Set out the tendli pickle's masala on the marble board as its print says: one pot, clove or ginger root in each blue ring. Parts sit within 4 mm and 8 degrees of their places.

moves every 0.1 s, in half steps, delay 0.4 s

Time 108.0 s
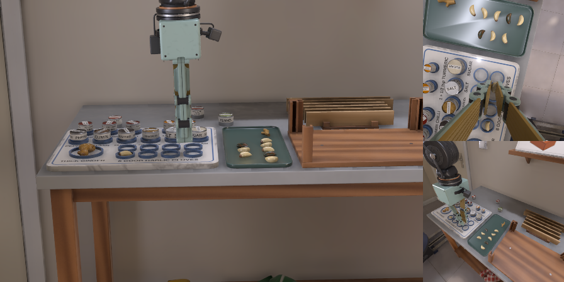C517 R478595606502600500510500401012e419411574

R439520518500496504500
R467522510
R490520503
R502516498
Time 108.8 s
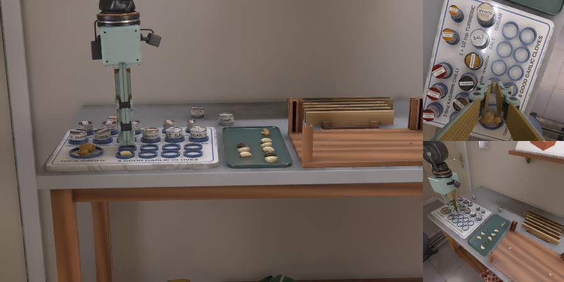C517 R451600613501600500518500402012e410409583

hold
R500500500500498500508
hold
R500500500500500500500
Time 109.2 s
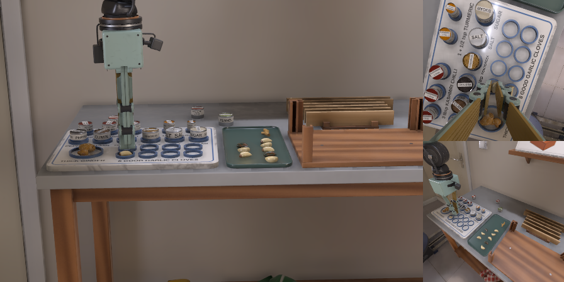C517 R451601613500600500518500402012e411410583

hold
R500496500
R500486500
R514476499
R536474494
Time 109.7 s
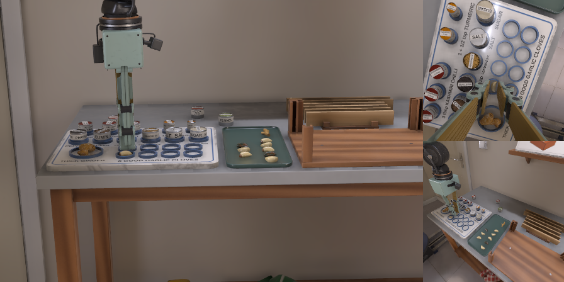C517 R451601613500600500518500402021e411409583

R567480490500498500500
R591488487
R605496484500498500500
R609500483
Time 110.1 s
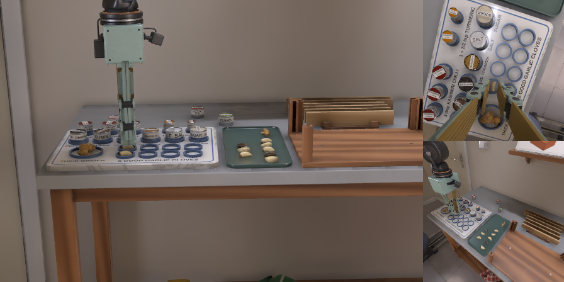C517 R454597612500600500518500402021e411407581

R609500483500498498500
R607500484
R609502485500498496500
R607502482500498496500
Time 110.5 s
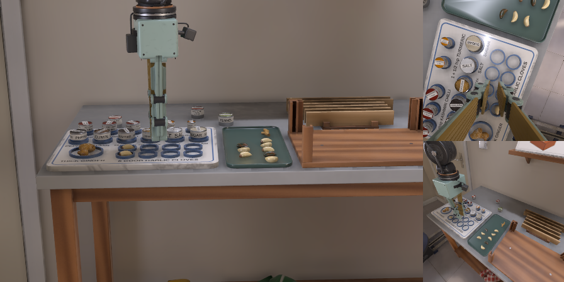C517 R475595609499600500520500402021e419413575

R605502484500498496500
R599504486500498496500
R583508489
R561514490
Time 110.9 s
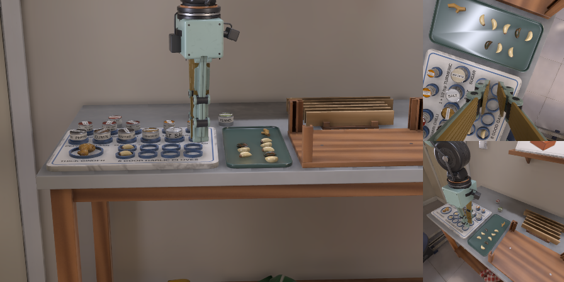C517 R497595606498600500521500402021e429422571

R534514494
R514506499
hold
hold
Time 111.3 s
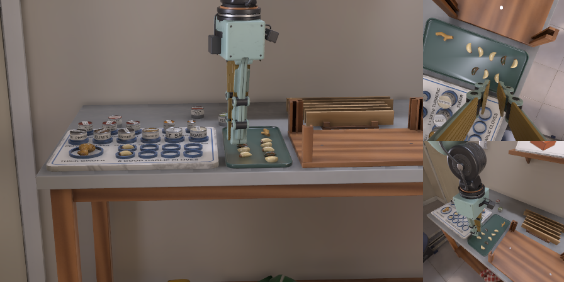C517 R514597604498600500522500402021e438431568

hold
R498508500500490498500
R498514500500482500500
R500524500500486500500
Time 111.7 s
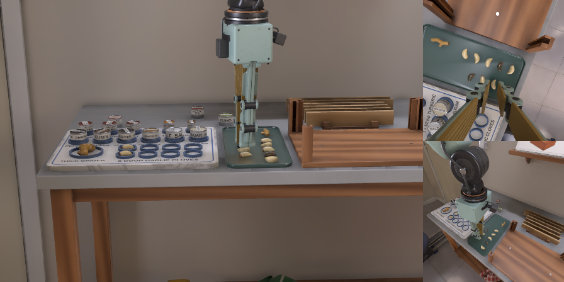C517 R516598603500600500522500402021e438432568

R502528500
R500526500
R500520500
hold
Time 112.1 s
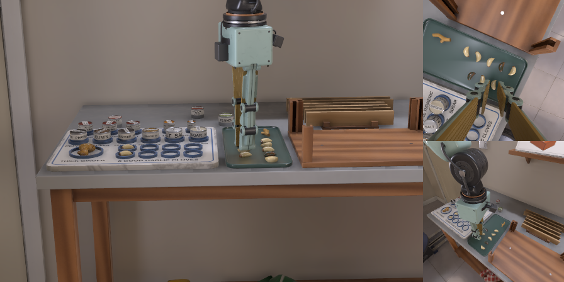C517 R516600603500600500530500405021e439433568

hold
hold
R500500500500500500490
hold
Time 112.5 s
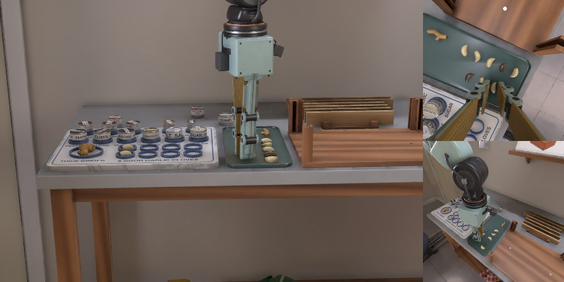C517 R516604603500600500530500405021e440436569

hold
hold
R500496500
R500476500
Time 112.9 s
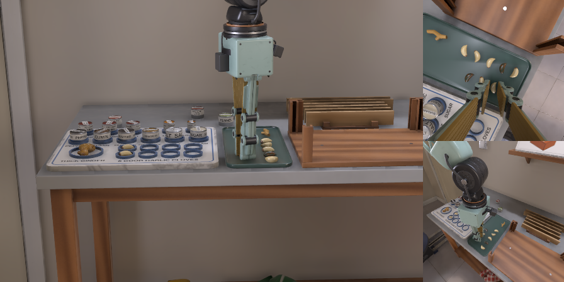C517 R516604603500600500530500405019e440436569

R496456500
R476454499500502500500
R452470499500506500500
R428484500500510500500
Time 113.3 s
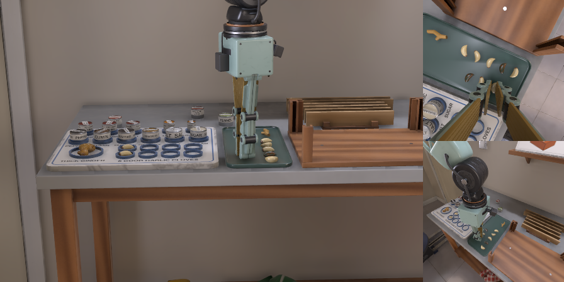C517 R516603603500600500530500405012e440435568

R410490499498514502500
R402496496498518502500
R400500496500518502500
R400500496500518504500
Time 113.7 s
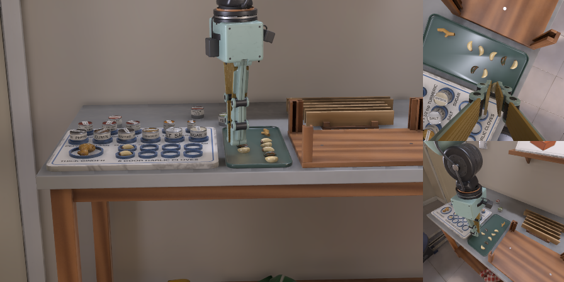C517 R507596603501600501526500404012e433425568

R400500498500518504500
R402502498498518504500
R404506498498516504500
R420514497500512504500
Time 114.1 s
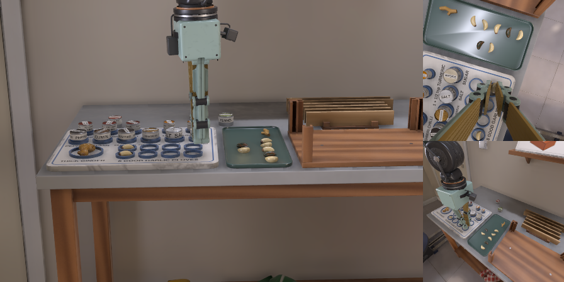C517 R489595602502600501516500401012e427417569

R442520496500508504500
R468520498
R490520499
R500516500
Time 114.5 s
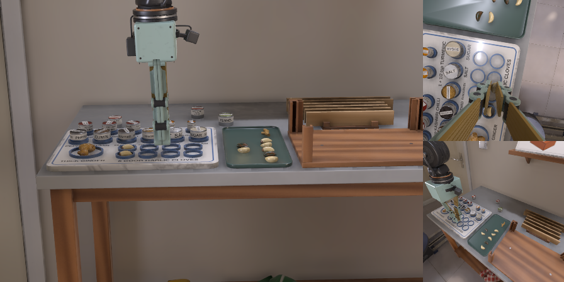C517 R469596602502600500503500400012e418409572

R502512500
hold
hold
hold
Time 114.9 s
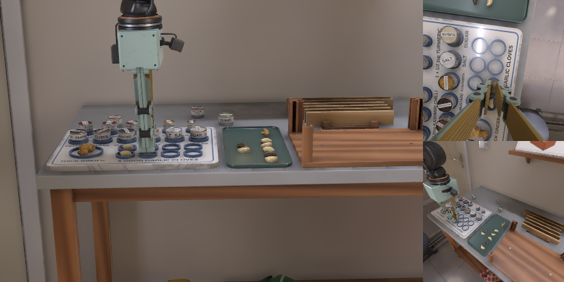C517 R463601601501600500501500400012e418410574

R500500500500500500508
hold
hold
hold
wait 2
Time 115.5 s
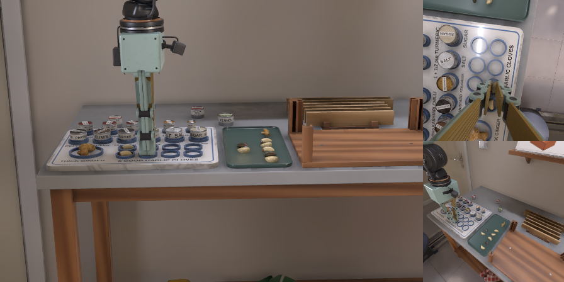C517 R464601601500600500501500400012e418411574

R500496500
R500486500
R514476497
R536474494
R567480492
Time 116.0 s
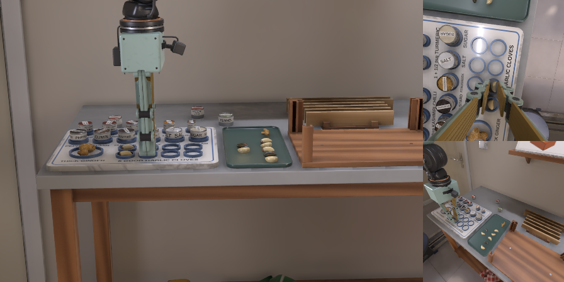C517 R464601601500600500501500400021e418411574

R593488492
R607496490
R613500489
R611502489500498498500
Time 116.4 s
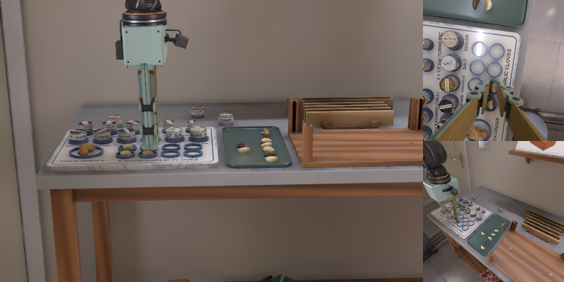C517 R468596601501600500501500400021e419409571

R611500489
R611502489
R611502489
R607504490
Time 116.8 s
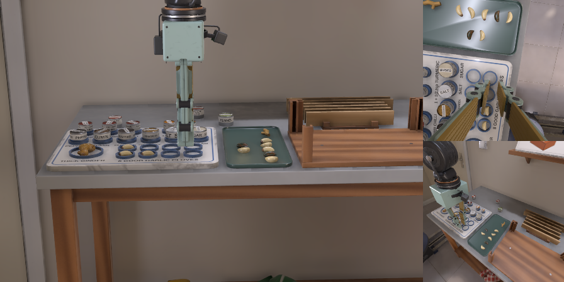C517 R490595599499600500501500400021e429418567

R601504490
R585508491
R560514494
R534514498
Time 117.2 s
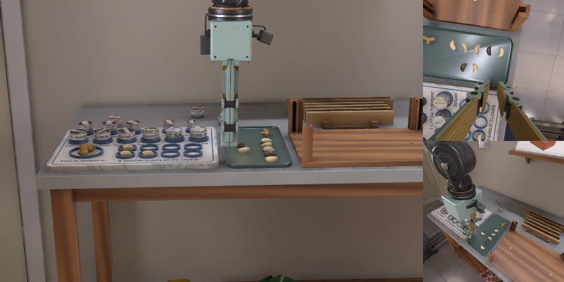C517 R513595597498600499502499400021e438429564

R516508501
hold
hold
hold
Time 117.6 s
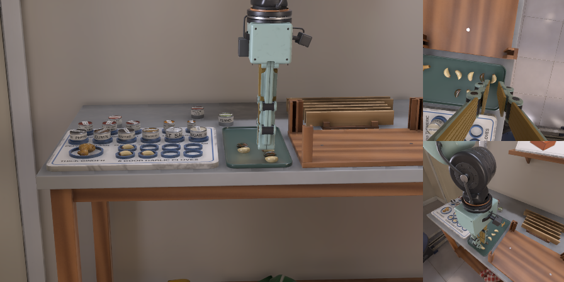C517 R527597595498600500502500400021e444437562

R498516502500496500500
R498530502500494500500
R500536502
R500524500
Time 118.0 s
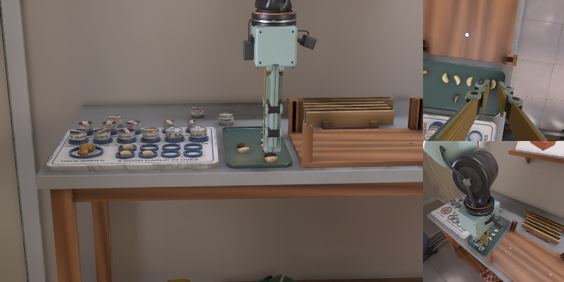C517 R529598595500600500502500400021e444438562

R500512500
hold
hold
hold
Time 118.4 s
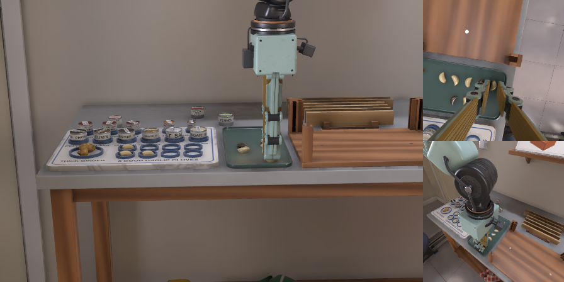C517 R529603596500600500505500400021e446442563

R500500500500500500490
hold
hold
hold
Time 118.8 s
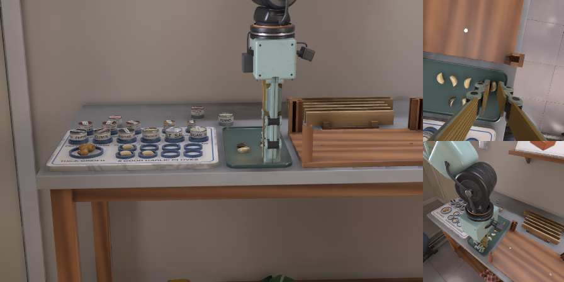C517 R529604596500600500505500400021e446442563

R500496500
R500476500
R496456500
R476452507
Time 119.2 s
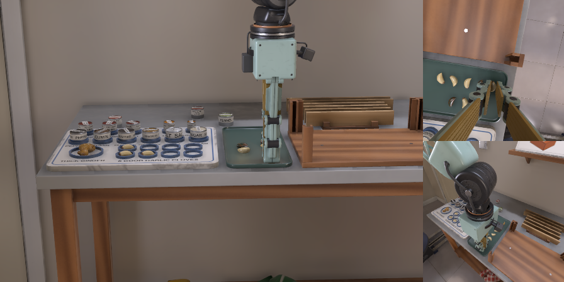C517 R529604596500600500505500400013e446442563

R451466515500498500500
R422484523500496500500
R406492526500494500500
R396496530500494502500
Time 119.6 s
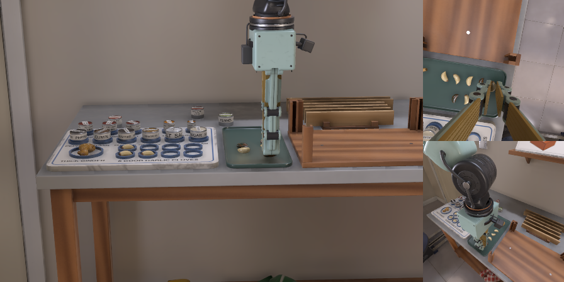C517 R528597596500600500505500400013e443437562

R394498530500494504500
R396500530500492504500
R394500530500492504500
R394500530500492504500
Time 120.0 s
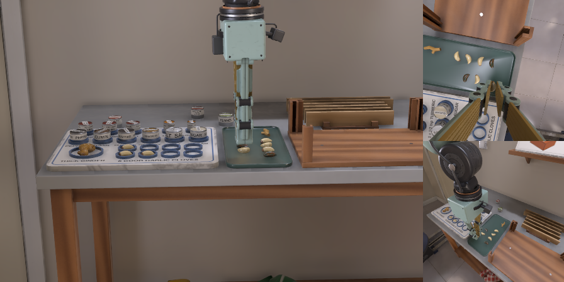C517 R509595601502600501508500400013e434425566

R396500530498492504500
R396502530498494504500
R398506530500494504500
R414512523
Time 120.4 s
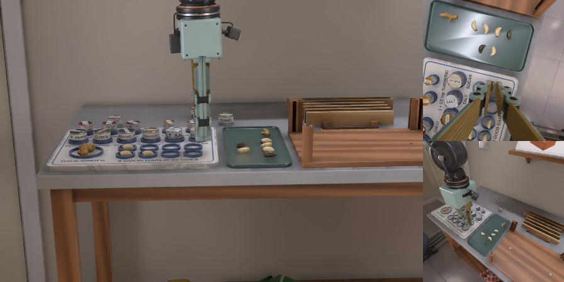C517 R490595606502600501513500401013e427418571

R439520516500496504500
R469524510
R490522503
R500518500
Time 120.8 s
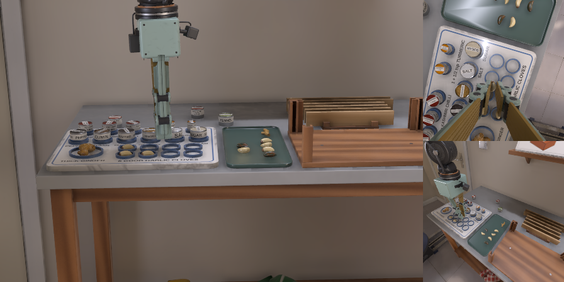C517 R469596612502600500517500402013e417411577

R500512498
R500506500
hold
hold
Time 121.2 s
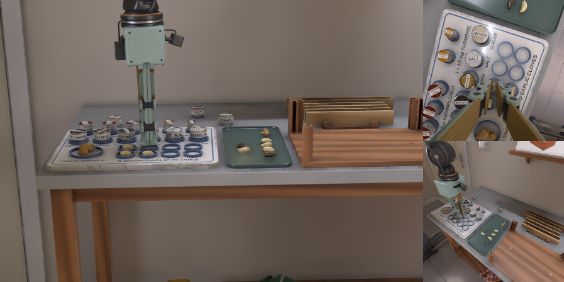C517 R463600613501600500518500402013e415412581

hold
R500500500500500500505
hold
hold
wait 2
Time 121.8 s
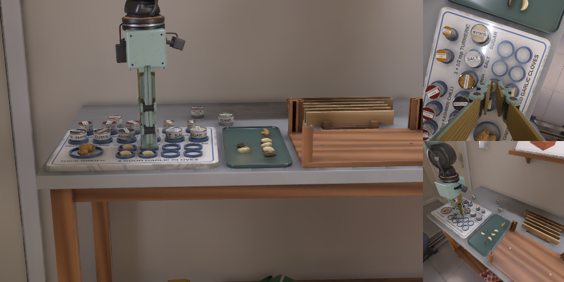C517 R463601613500600500518500402013e416413581

hold
R500496500
R500486500
R512476499
R536474498500502500500
R566480496
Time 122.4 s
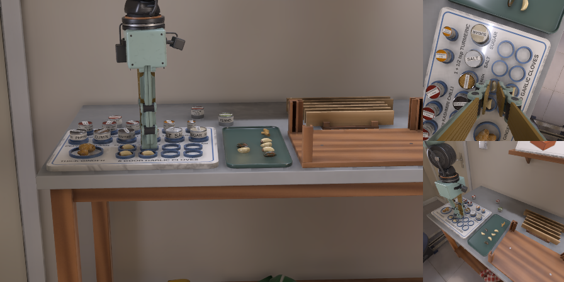C517 R463601614500600500518500402018e416413581

R588488495500504502500
R602496496
R607500494500504498500
R607500494500504496500
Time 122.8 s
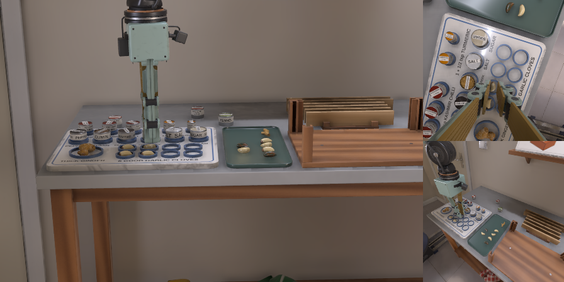C517 R468597613501600500518500402018e417412579

R607500494502506496500
R604504496
R596506496500504496500
R580508497
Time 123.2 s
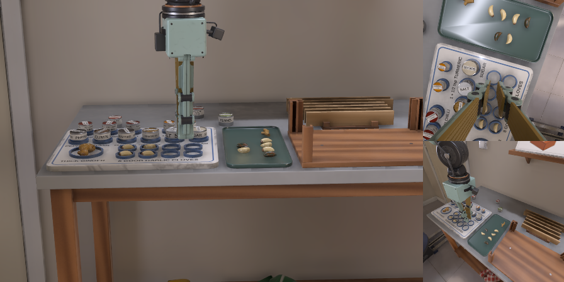C517 R488595612499600500515500401018e426420575

R560512498500502496500
R534512498
R514508499
hold
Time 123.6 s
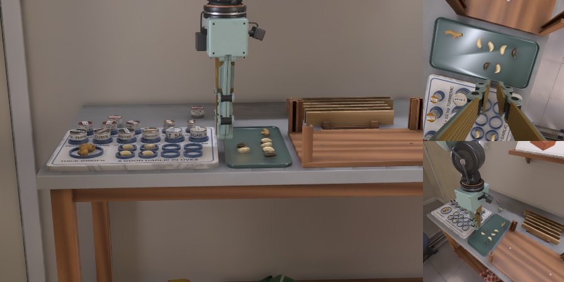C517 R509596612498600500512500401018e435431573

hold
hold
R500516502500496498500
R500530504500492498500
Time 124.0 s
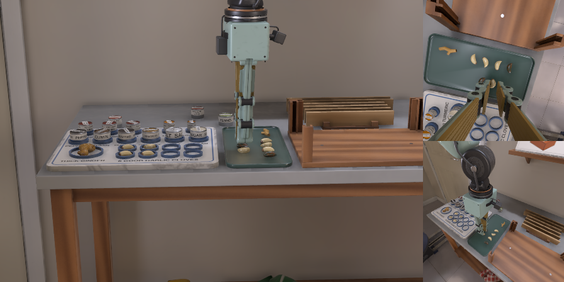C517 R516598611499600500512500401018e438434572

R500536504
R500524502
R500512500
hold
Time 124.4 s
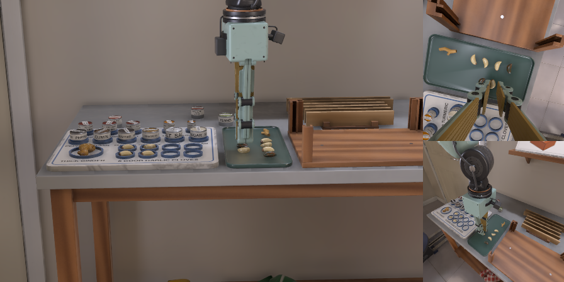C517 R516598611500600500513500401018e437434572

hold
hold
R500500500500500500493
hold
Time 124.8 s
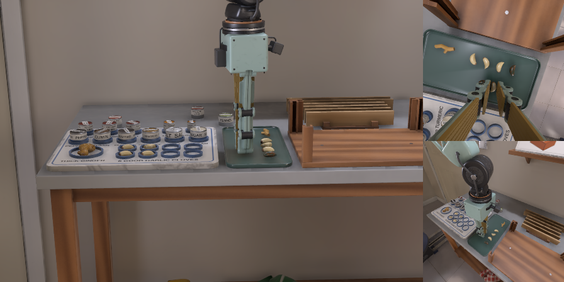C517 R516604612500600500515500401018e439438574

hold
hold
R500496500
R500476500
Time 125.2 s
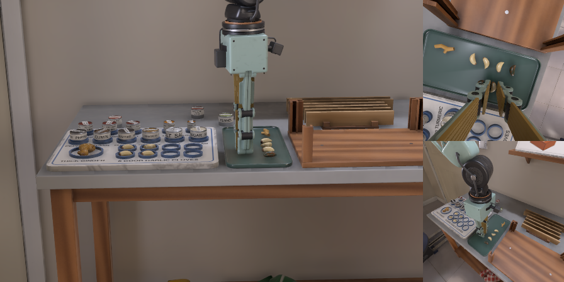C517 R516604612501600500515500401015e439438574

R496456498
R478454495
R455468489
R431484486500502502500
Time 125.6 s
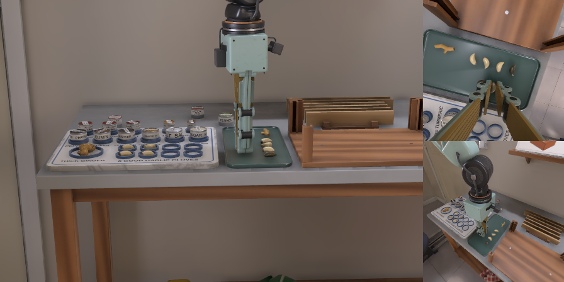C517 R516603612501600500515500401013e438437573

R415490481500504502500
R405496478500504502500
R403500478498504502500
R405502478498504502500
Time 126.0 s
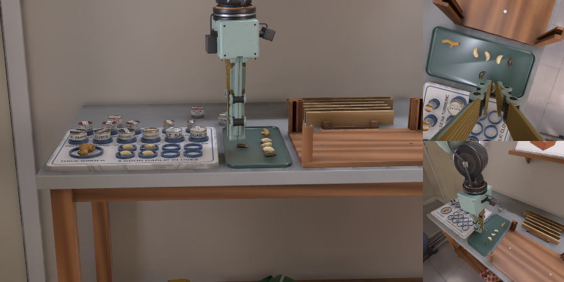C517 R507595610501600501515500401013e433427572

R409506480498504504500
R423512481
R445518487500502504500
R470524492
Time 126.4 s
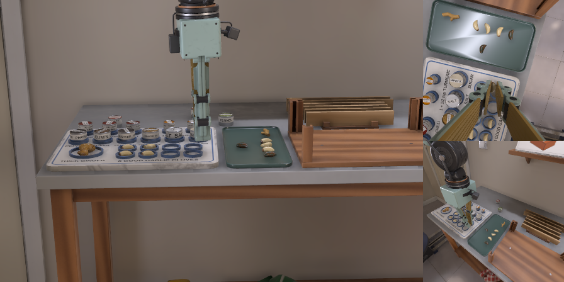C517 R488595605502600501512500401013e424416571

R490522497
R500518500
R502512500
hold
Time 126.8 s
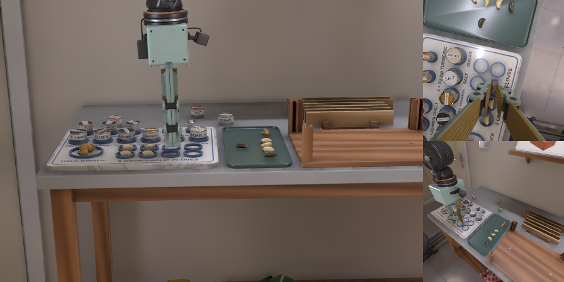C517 R476598602502600501510501401013e421412572

hold
hold
R500500500500502500508
hold
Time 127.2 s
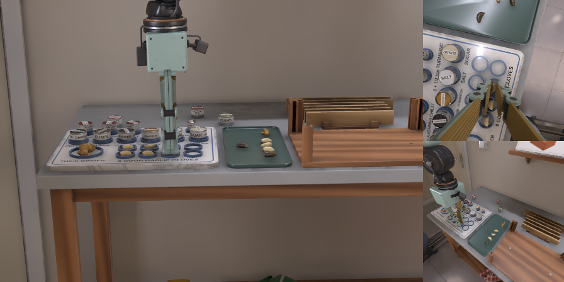C517 R476601602501600501510500401013e423415573

hold
hold
R500500500
R500492500
R504480500
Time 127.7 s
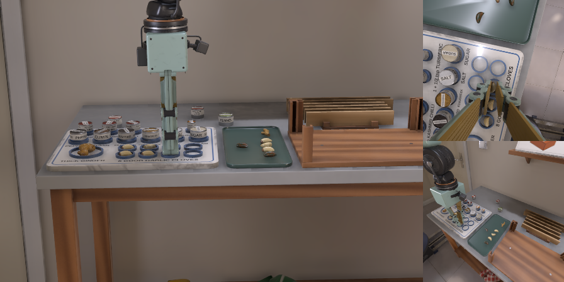C517 R476601602501600501509500400018e423415573

R524472503498502500500
R552474509498504502500
R581486515500508502500
R599494516500510500500
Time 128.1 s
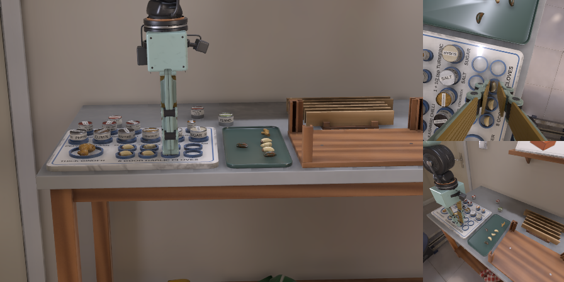C517 R476600602501600501509500400021e423414572

R607498519500512498500
R611502521500512498500
R611502519502512498500
R609504517502512496500
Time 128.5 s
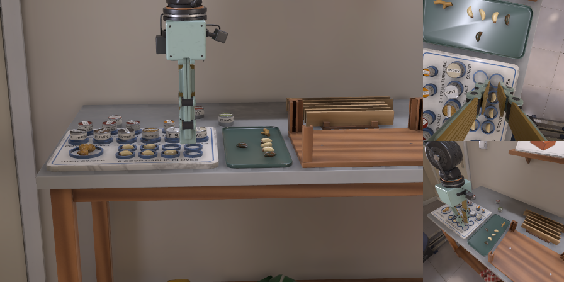C517 R490595605499600500504500400021e426418571

R603504516502510494500
R593506518500508494500
R573512512500506496500
R550516509502504496500
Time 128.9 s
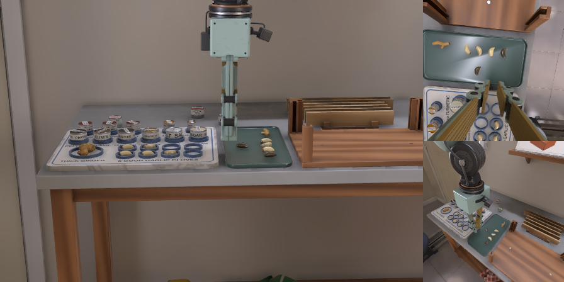C517 R510595608498600499497499400021e434428571

R526512504
R508504502
hold
hold
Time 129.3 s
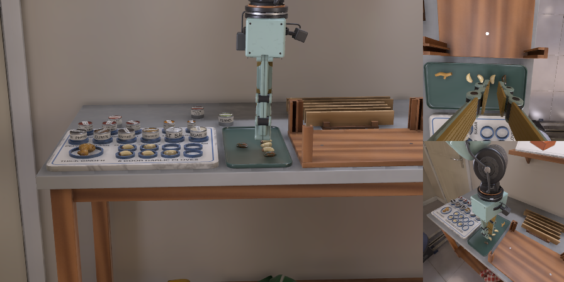C517 R528597612498600499491499400021e443444572

R500518502500498498500
R500534502500496498500
R500538502
R500526500
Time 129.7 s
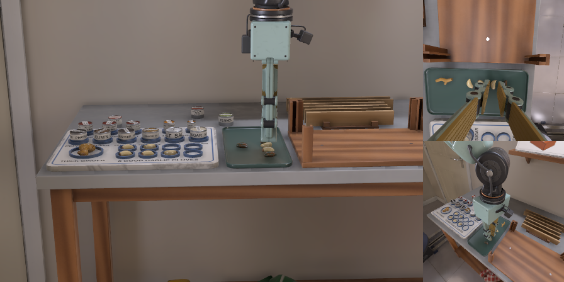C517 R529598612500600500491500400021e443443571

R500512500
hold
hold
hold
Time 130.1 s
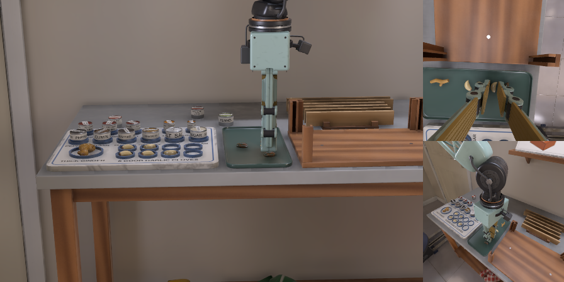C517 R529604612500600500493500400021e444447572

R500500500500500500490
hold
hold
hold
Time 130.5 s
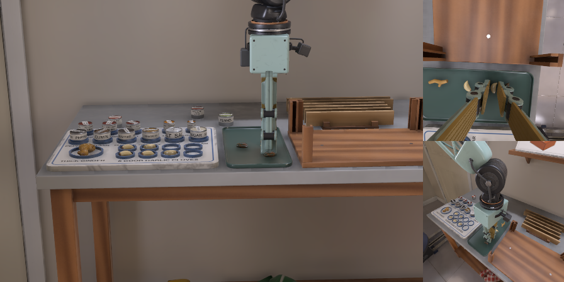C517 R529604612501600500493500400021e445447572

R500496500
R500476500
R496456500
R478454501500498500500
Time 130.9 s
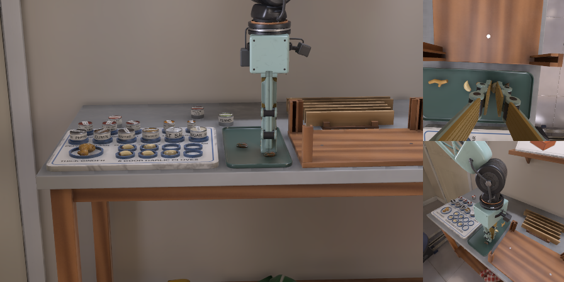C517 R529604612501600500493500400013e444447572

R454468501500494500500
R424484503498490502500
R408490502498488502500
R398496504500486502500
